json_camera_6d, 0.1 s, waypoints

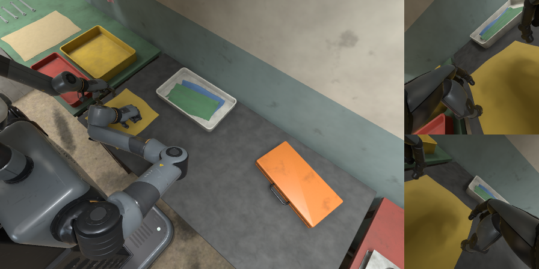R -321 -63 1068, 2 47 88, 66 -67 34, 34, tips 17 12 123, 27 81 125, 6 44 75, -13 40 67. L -470 -179 1137, 1 48 88, -67 66 -35, 34, tips 17 -12 123, 27 -81 125, 6 -44 75, -13 -40 67. Base. Camera 977, 0 -48 -88
{"right": {"position": [-0.321, -0.063, 1.068], "rotation": [-0.751, -0.576, 0.322, 0.660, -0.671, 0.338], "gripper": 0.034, "thumb": [0.017, 0.012, 0.123], "index": [0.027, 0.081, 0.125], "middle": [0.006, 0.044, 0.075], "ring": [-0.013, 0.040, 0.067]}, "left": {"position": [-0.470, -0.179, 1.137], "rotation": [0.747, 0.583, -0.320, -0.665, 0.658, -0.353], "gripper": 0.034, "thumb": [0.017, -0.012, 0.123], "index": [0.027, -0.081, 0.125], "middle": [0.006, -0.044, 0.075], "ring": [-0.013, -0.040, 0.067]}, "base": [0.000, 0.000, 0.000]}

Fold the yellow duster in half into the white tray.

{"right": {"position": [-0.320, -0.061, 1.070], "rotation": [-0.752, -0.577, 0.319, 0.659, -0.667, 0.347], "gripper": 0.034, "thumb": [0.017, 0.012, 0.123], "index": [0.027, 0.081, 0.125], "middle": [0.006, 0.044, 0.075], "ring": [-0.013, 0.040, 0.067]}, "left": {"position": [-0.470, -0.178, 1.139], "rotation": [0.747, 0.583, -0.320, -0.665, 0.651, -0.366], "gripper": 0.034, "thumb": [0.017, -0.011, 0.123], "index": [0.026, -0.081, 0.125], "middle": [0.006, -0.044, 0.075], "ring": [-0.013, -0.041, 0.066]}, "base": [0.000, 0.000, 0.001]}
